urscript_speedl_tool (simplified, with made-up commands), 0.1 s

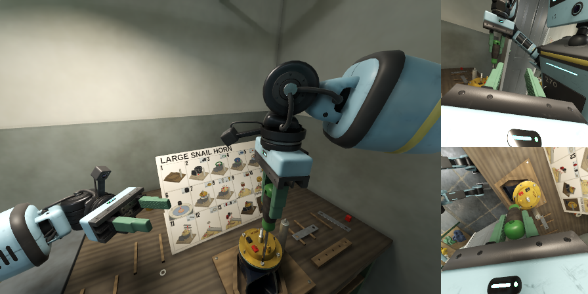R 98 208 248, -1 100 0, -10 0 99, 32. L -124 221 236, 93 -20 -30, -30 0 -95, 46. Base. Camera 468, 0 34 94, 100 0 0

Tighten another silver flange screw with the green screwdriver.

right: speedl(in_tool([0.001, 0.001, 0.000, 0.08, -0.05, -2.11]), a=5)
right: rq_move(255)
left: speedl(in_tool([0.000, 0.000, 0.000, 0.00, 0.00, 0.00]), a=5)
left: rq_move(148)
set_base([0.000, 0.000, 0.00])
